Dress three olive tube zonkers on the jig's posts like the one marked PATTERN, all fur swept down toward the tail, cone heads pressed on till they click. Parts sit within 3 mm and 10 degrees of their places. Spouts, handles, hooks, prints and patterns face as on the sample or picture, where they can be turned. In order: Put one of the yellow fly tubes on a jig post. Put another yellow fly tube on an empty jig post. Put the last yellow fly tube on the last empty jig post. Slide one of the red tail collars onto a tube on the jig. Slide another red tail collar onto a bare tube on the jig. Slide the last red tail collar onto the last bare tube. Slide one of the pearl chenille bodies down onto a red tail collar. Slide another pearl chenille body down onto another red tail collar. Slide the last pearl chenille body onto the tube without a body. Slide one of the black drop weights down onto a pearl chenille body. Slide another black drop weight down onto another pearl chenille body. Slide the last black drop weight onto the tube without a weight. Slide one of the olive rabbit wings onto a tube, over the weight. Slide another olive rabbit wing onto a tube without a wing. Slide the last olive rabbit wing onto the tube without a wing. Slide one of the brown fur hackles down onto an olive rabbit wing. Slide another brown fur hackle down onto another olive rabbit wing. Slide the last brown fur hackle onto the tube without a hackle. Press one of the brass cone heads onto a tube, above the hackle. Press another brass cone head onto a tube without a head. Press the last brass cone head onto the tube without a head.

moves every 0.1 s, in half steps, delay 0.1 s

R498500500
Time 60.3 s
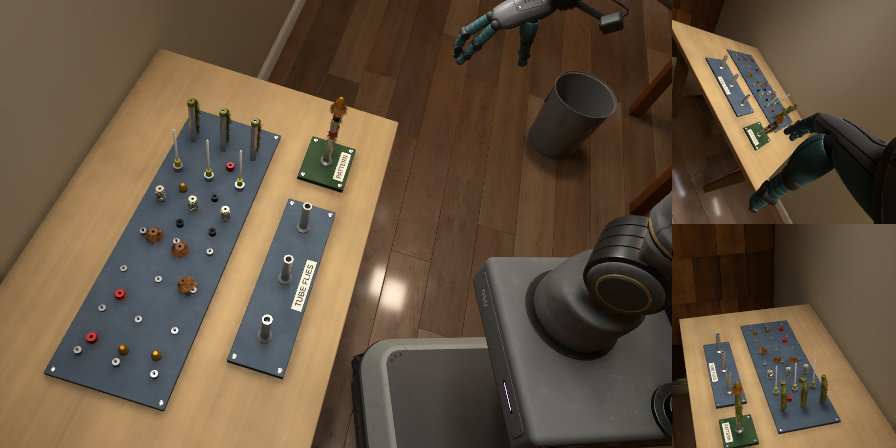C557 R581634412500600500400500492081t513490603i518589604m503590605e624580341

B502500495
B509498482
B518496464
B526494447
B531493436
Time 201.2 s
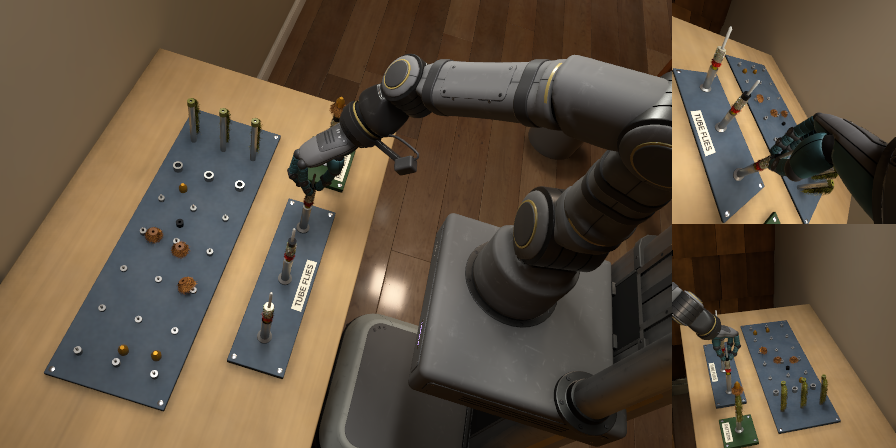C557 R519670373500600500401500483004t513530604i521546606m505547605e592582333

Rt500499500i500501500m500501500
Rt500498500i500502500m500502500
Rt500498500i500503500m500503500
R500496502t500497500i500504500m500503500
R500478502t500495500i500509500m500507500
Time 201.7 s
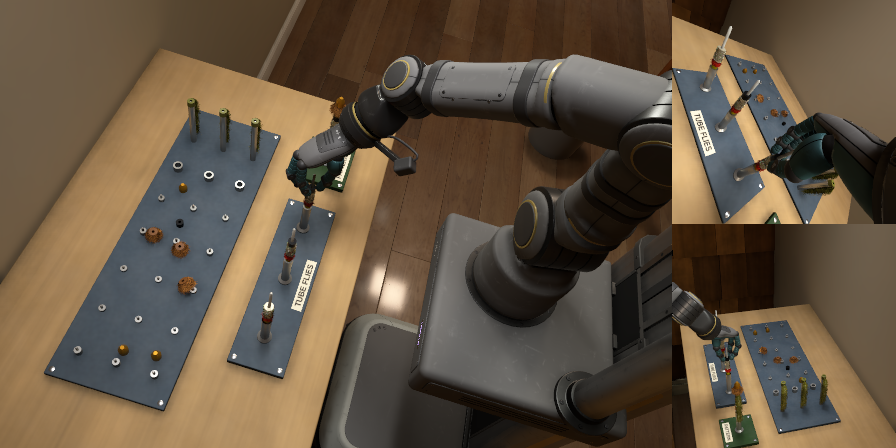C557 R519670372500600500401500483009t513527605i521548606m506550606e592582333

R500458502t500497500i500507500m500505500
R498434500t500498500
R492424501
R464436500500502498500e494506483
R434460499500504498500e484496522
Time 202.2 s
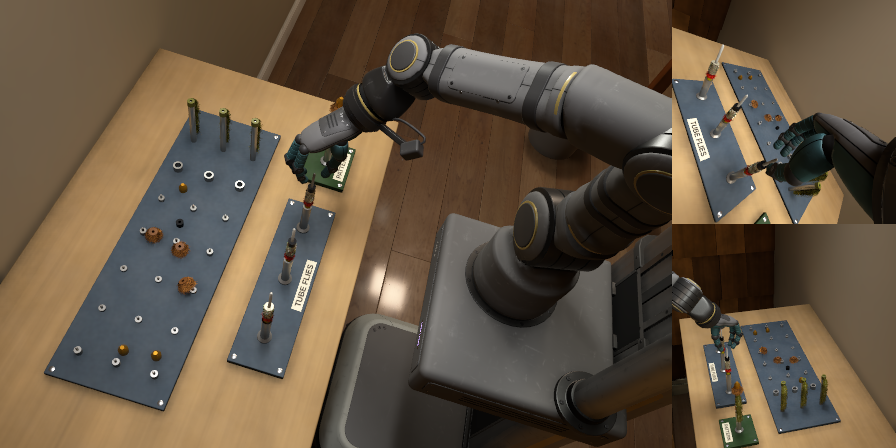C557 R519660372500600500401500483019t513523605i521555606m506555606e592584327

R419488497500506498500
R419504497500506500500
R429512498500506502500
R431512498500506502500e487490582
R431512498500506504500e470498552
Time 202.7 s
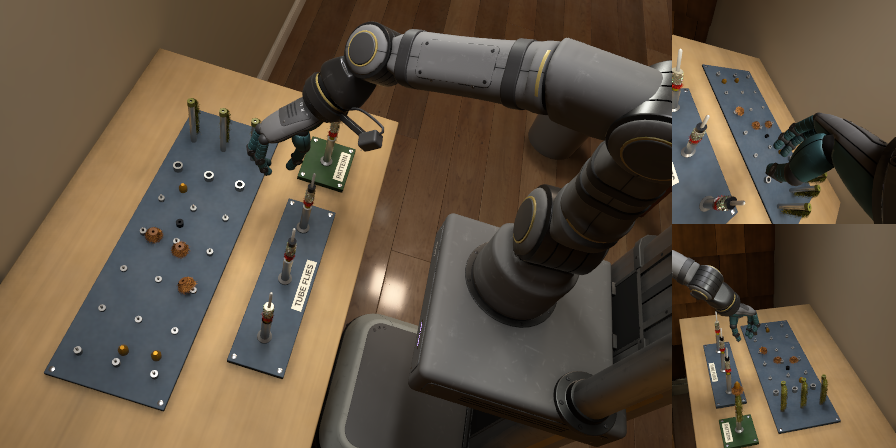C557 R505658372501600500401501487019t513523605i521556606m506555606e589582335

R431514498500506504500
R431520496500506502500
R427530496498506500500
R413542496498508500500
R399556495498510500500
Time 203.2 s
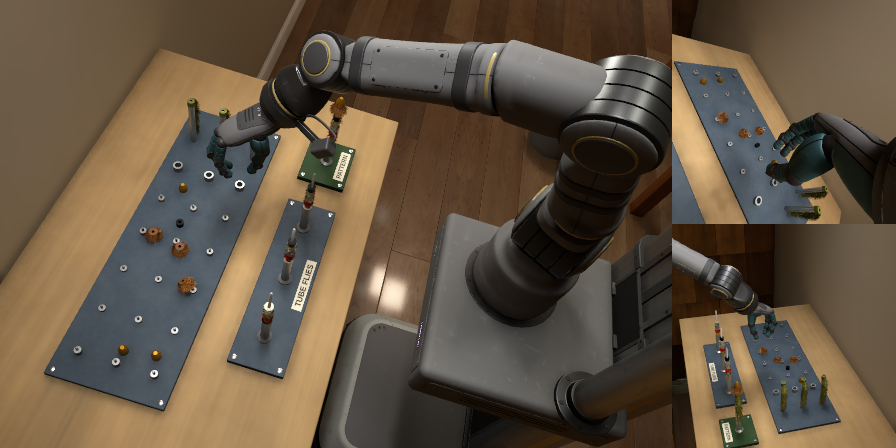C557 R491662371501600501400501491019t513523605i521556606m506555606e579584337

R393572494500512500500
R399588495500512500500
R421604497e407584478
R447612498498508502500e423584474
R472602499e443572476
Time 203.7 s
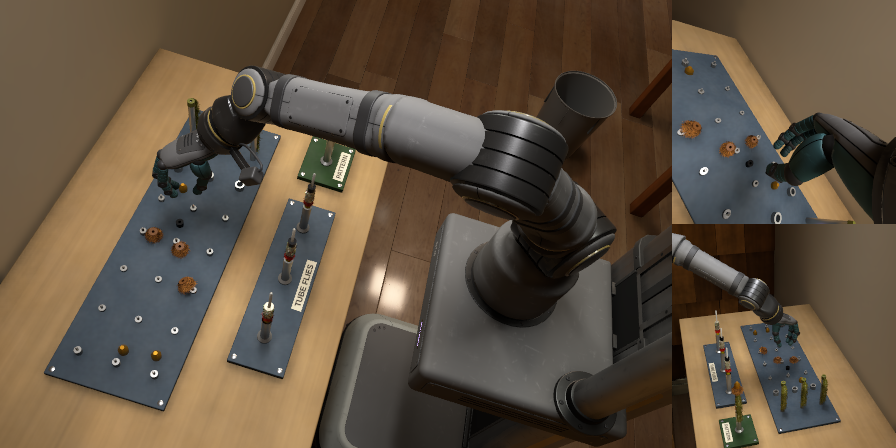C557 R472678370501600500400501498019t513523605i521556606m506555606e557598331

R488582499500502502500e462556480
R496550500
R500524502
hold
hold
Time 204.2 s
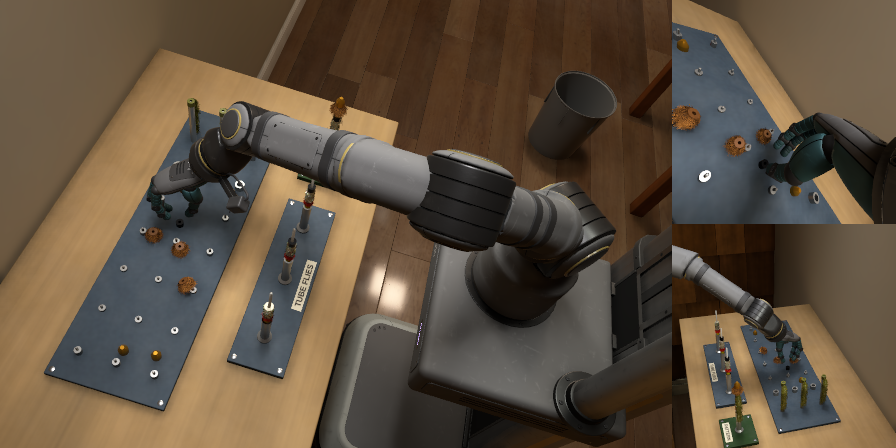C557 R469691370501600500400501499019t513523605i521556606m506555606e549609328

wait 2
R500500502
R500512502
R500524502e491516493
R500532502500502502500e487524487
R500532502e486528485
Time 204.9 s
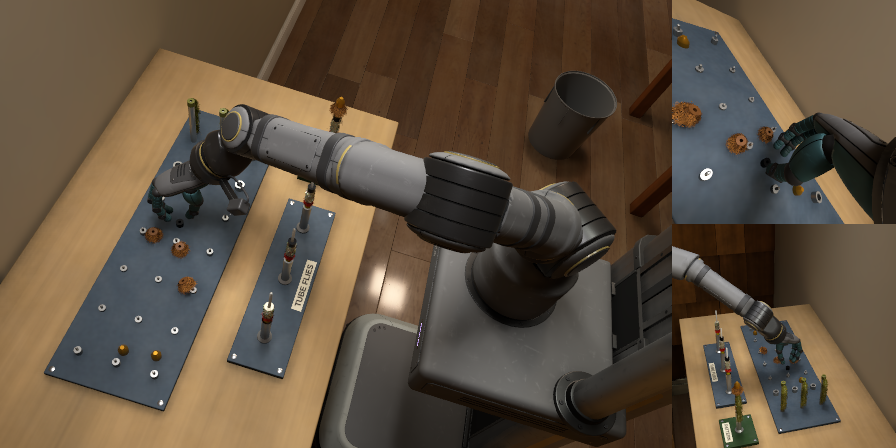C557 R469693370500600500400500499019t513523605i521556606m506555606e548610328

R500528502
R500524500
R500516500
hold
hold
